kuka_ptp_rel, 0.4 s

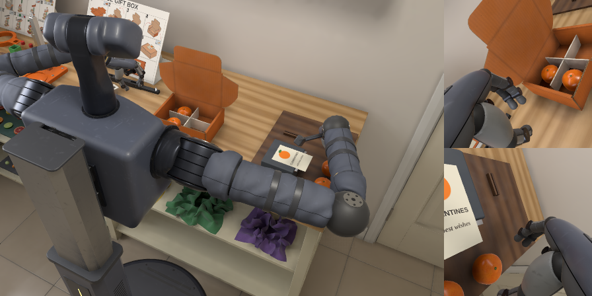R joints 40 83 -48 106 68 -45 -9, 528 -451 916, 17 -29 -94, 87 50 0, 75, tips 15 2 124, 24 91 126, 6 92 125, -10 40 66, -21 39 59. L joints 35 78 -34 128 75 -53 11, 463 258 973, 12 -8 -99, -81 57 -14, 31, tips 15 -24 124, 24 -70 125, 7 -70 125, -10 -40 66, -21 -39 60. Torso joints 673. Base. Camera -452 -531 1815, 65 31 -70, 45 -89 2

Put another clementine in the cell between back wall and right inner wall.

R: PTP_REL {A1 -3.72, A2 -2.52, A3 -2.12, A4 -4.02, A5 -3.12, A6 5.72, A7 -0.36}
L: PTP_REL {A1 -0.08, A2 0.15, A3 0.03, A4 0.05, A5 0.07, A6 0.15, A7 -0.02}
L: GRIP(30.4)
